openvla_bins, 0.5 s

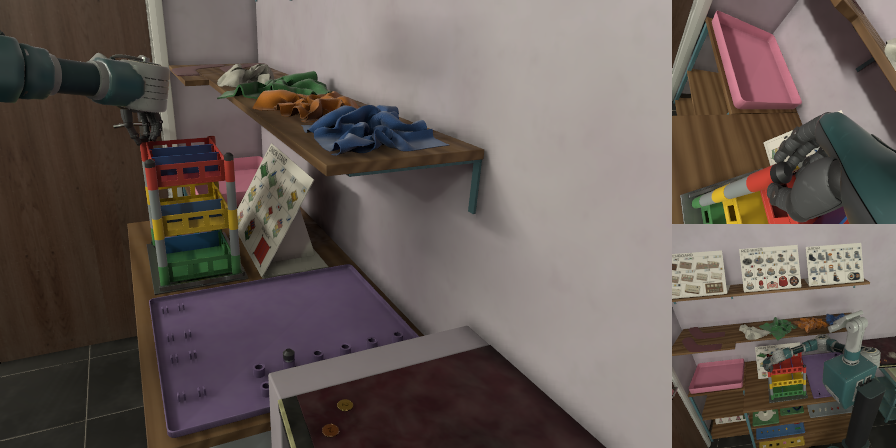R -539 -238 1452, 8 91 40, 39 -40 83, 22, tips 14 30 124, 21 67 126, 4 66 126, -13 60 122, -28 62 109. Base. Camera 679, 1 -92 -38

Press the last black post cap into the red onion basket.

142 117 106 128 136 132 107 128 121 128 127 132 127 128 133 128 128 137 128 128 138 128 128 128 128
